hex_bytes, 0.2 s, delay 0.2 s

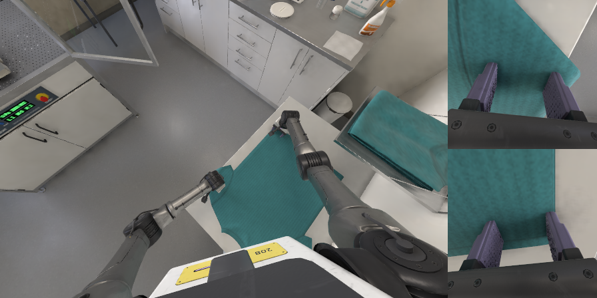R 349 873 404, 0 100 0, -73 0 69, 57. L -43 872 72, 0 100 -1, -73 0 69, 61. Base. Head -14 72. Camera 888, 0 95 31, 100 0 0

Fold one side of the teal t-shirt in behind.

8008037F57FB7F58026BF8008008007F87FD7FE5BE800800800800800
